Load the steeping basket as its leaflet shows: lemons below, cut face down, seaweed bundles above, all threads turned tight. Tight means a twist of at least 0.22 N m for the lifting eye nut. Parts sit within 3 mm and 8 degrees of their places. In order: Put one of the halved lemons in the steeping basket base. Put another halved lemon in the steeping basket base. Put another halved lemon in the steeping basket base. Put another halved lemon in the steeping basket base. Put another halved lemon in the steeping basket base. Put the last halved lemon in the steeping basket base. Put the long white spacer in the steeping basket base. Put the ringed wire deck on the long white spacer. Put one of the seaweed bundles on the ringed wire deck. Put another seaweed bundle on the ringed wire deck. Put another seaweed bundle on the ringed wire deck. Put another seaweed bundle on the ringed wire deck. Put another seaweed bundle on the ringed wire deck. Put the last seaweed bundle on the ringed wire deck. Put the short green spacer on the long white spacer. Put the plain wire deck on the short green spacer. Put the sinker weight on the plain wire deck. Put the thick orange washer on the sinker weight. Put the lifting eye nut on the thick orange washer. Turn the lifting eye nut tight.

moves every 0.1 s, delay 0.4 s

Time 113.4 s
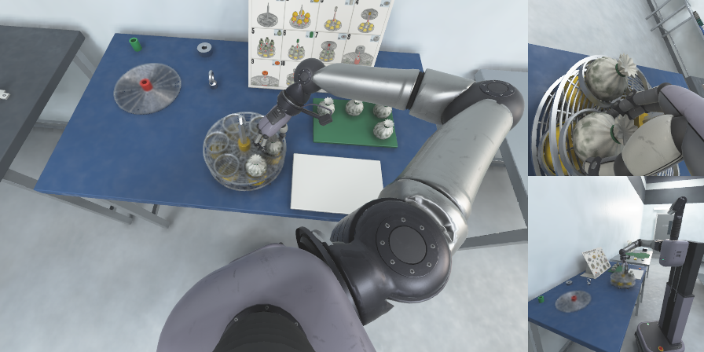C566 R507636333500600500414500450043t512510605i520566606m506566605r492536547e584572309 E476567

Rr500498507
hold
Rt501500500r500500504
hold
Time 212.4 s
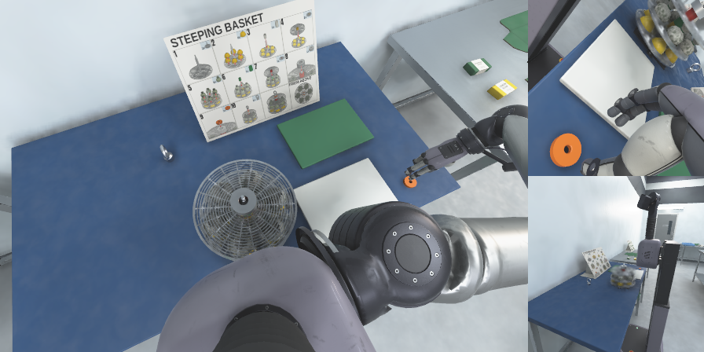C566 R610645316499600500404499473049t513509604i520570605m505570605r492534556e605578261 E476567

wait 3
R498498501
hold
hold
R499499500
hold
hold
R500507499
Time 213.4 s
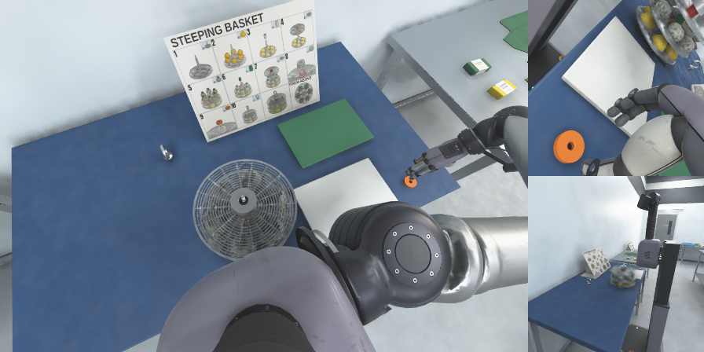C566 R611645317500600500404500474049t513509604i520570605m505570605r492534556e605578262 E476567

R500516497
R501525497
R501531497
R500531498
R499528499t500504500i500496500m500496500e497510508
R499520499t500505500i500495500m500495500e498508507
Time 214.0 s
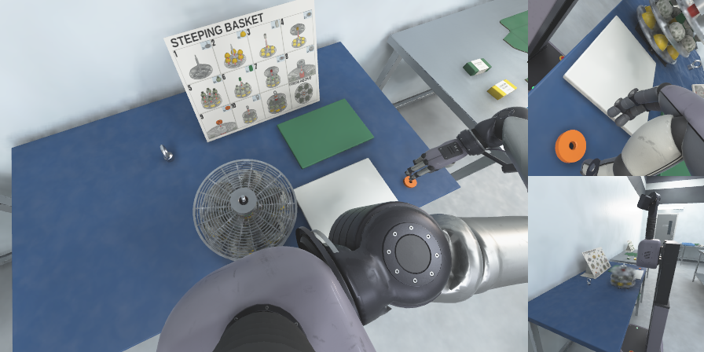C566 R611647317500600500404500474049t513509604i520570605m505570605r492534556e605578262 E476567

R499512500t500505500i500495500m500495500
Rt500504500i500495500m500495500
Rt500504500i500495500m500495500
R499500500t500504500i500495500m500495500
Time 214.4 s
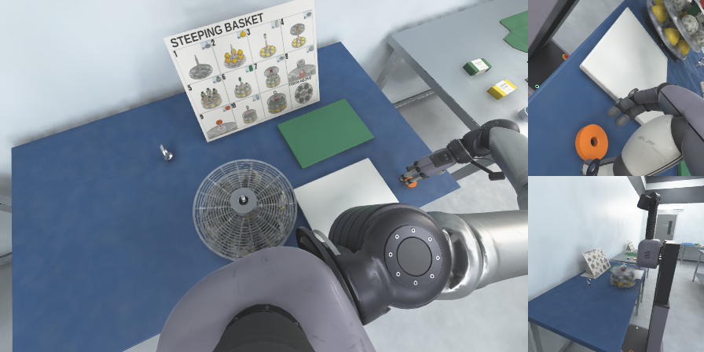C566 R611656316500600500404500474048t513509604i520570605m505569605r492534556e605580265 E476567

Rt500504500i500495500m500495500
Rt500504500i500495500m500495500
Rt499500500i500495500m500495500
Rt500503500i500499500m500499500
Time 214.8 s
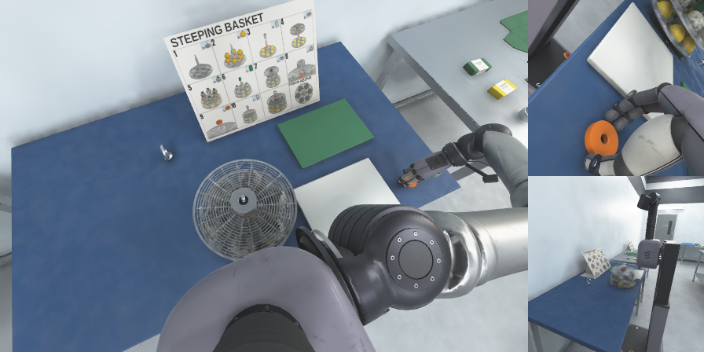C566 R611659316500600500404500474037t513514605i520564605m505563605r492534556e605582266 E476567

Rt500508499i500498499m500498499r500500498
Rt501514497i499497498m500497498
Ri499495499m500496498r500500497
R499498500t501514497i499494499m500494498
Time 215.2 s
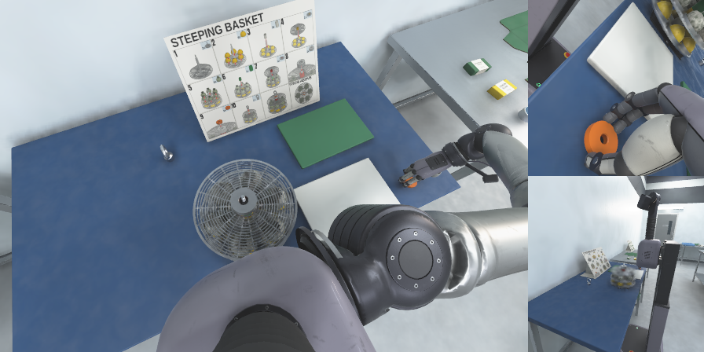C566 R611659316500600500404500474031t513515605i520559606m505559606r492534556e605582266 E476567

R498490499t501512498i499493499r500500498
R496480499500499499500r500500498
R486470497500495500500r500500498
R474464494500490500500
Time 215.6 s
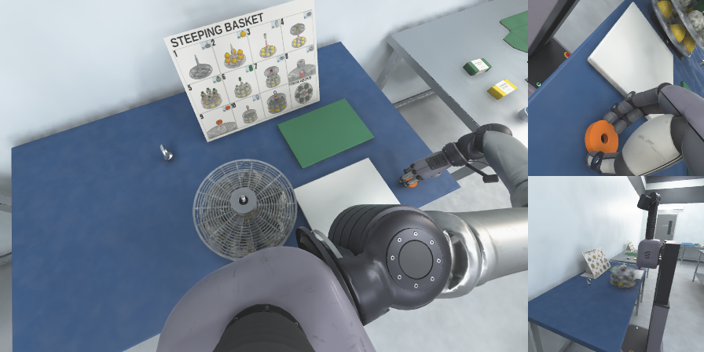C566 R611659316500600500404500474030t513517604i520560605m505559605r492534554e605582266 E476567

R458464490500484500500r500500498
R445466487500480500500
R437469486500477500500
R433470484500475500500r500501498
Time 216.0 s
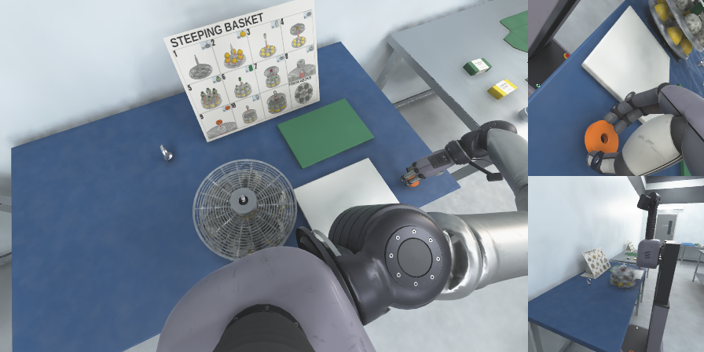C566 R610653315500600500404500471030t513517604i520559605m505559605r492534551e605579262 E476567

R432471484500475500500e500496492
R431471484500475500500e500498499
R431471484500475500500
R431472484500474501500r500501499
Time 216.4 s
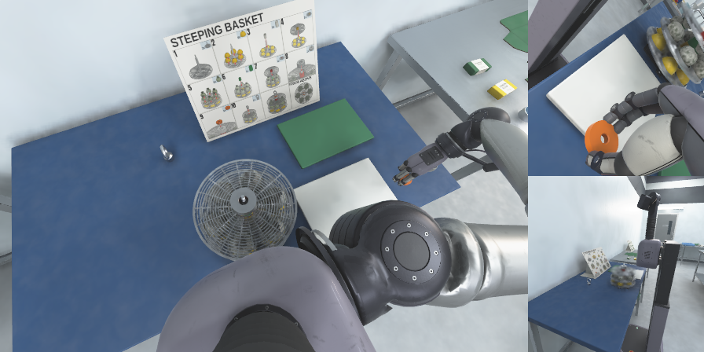C566 R597644312500600500410501455030t513517604i520559605m505559605r492534549e606577257 E476567

R431472484499474501500
R431472484499474501500
R431472484499475500500
R431471484500475500500
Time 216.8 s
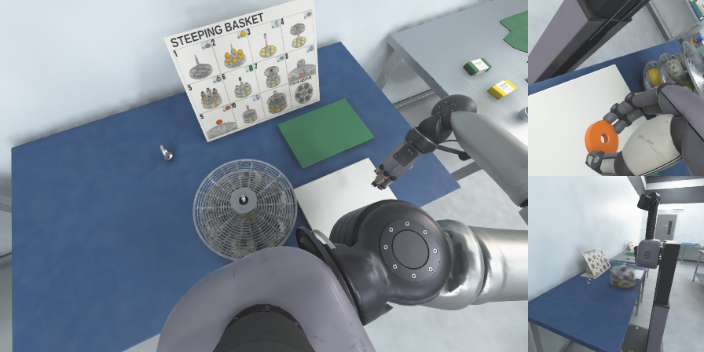C566 R576636307501600501425501433030t513517604i520559605m505559605r492535548e606575255 E476567

R431471484500475501500
R431471484500475501500
R431472483499475501500
R431472483500475500500
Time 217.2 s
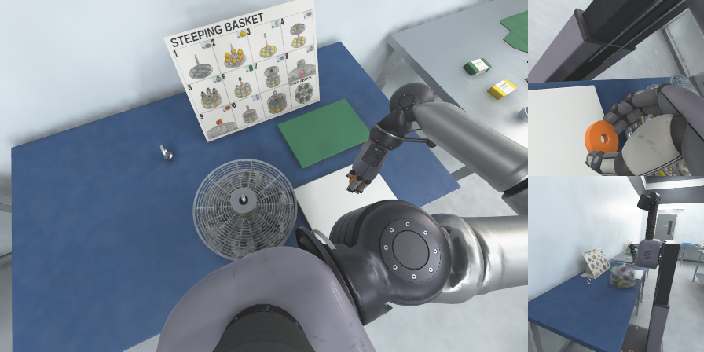C566 R556627302501600501446501416030t513517604i520559605m505559605r492536547e606575263 E476567

R431472483500474500500
R431472483500474500500
R431472483499475501500
R431472483499475501500
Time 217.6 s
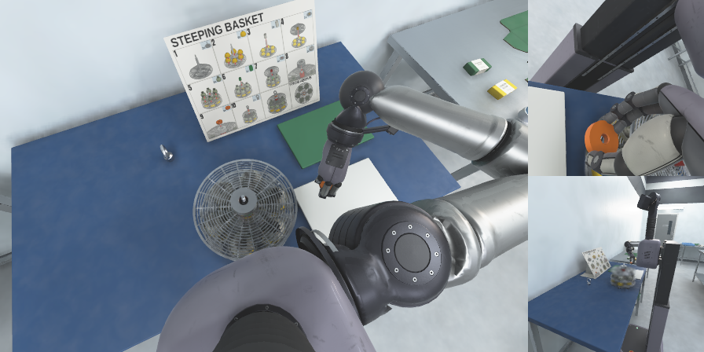C566 R535618297500600501470501404030t513517604i520559605m505559605r492536547e601572283 E476567

R433473484499476501500e415472553
R438476485500478501500e417478541
R451487487500483501500
R467499490500488501500
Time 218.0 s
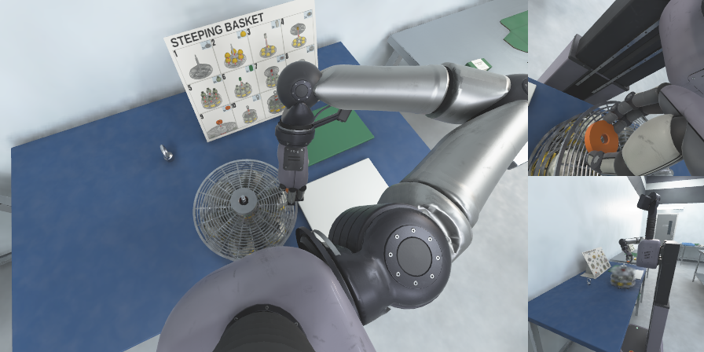C566 R515610292501600501498501400030t513517604i520559605m505559605r492536547e584565309 E476567

R482505494
R492505497
R497503499500499500500
hold
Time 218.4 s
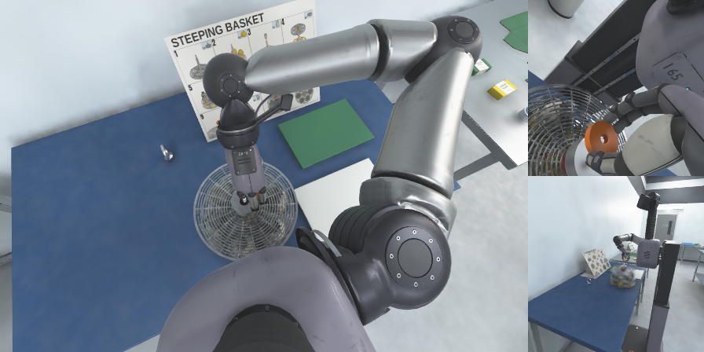C566 R496603287500600501521501402030t513517604i520559605m505559605r492536547e560557323 E476567

R499500499
hold
hold
hold
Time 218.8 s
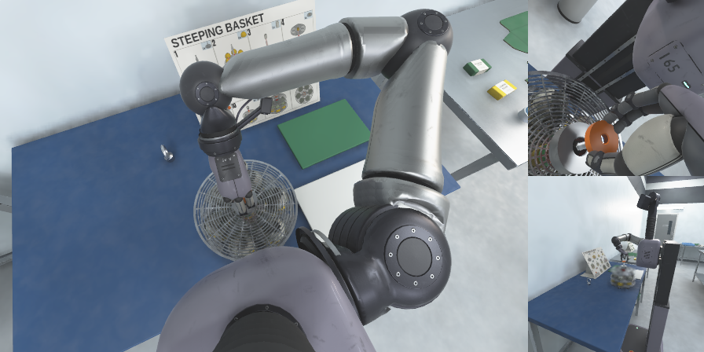C566 R492604286499600501527501404030t513517604i520559605m505559605r492536547e553557325 E476567

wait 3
R499504498499500500500
R498509498499500499500
R498513498
R498514498
R499514499
R499514499
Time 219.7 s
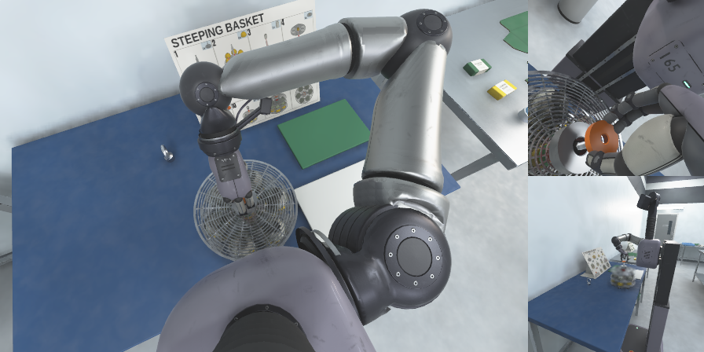C566 R492605286500600501527501404030t513517604i520559605m505559605r492536547e553557325 E476567

R499514499
R499513498
hold
hold
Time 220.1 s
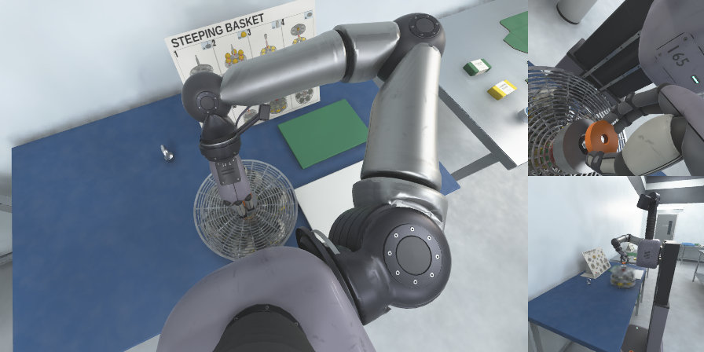C566 R491609286500600500527500404030t513517605i520559605m505558605r492536547e552559325 E476567

R499502499
hold
hold
hold
